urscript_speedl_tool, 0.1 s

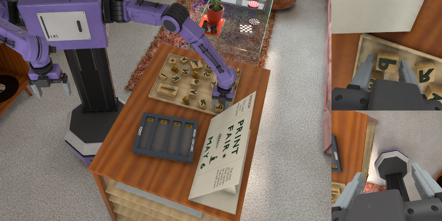R -400 816 706, 0 100 0, -100 0 -8, 94. L 276 1123 894, 0 100 0, -98 0 18, 52. Base. Camera 1156, 1 79 61, 100 -1 0

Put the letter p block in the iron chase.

speedl(in_tool([0.000, 0.000, 0.000, 0.00, 0.00, 0.00]), a=5) # right
rq_move(0) # right
speedl(in_tool([0.000, 0.000, 0.000, 0.00, 0.00, 0.00]), a=5) # left
rq_move(115) # left
set_base([0.000, 0.000, 0.00])
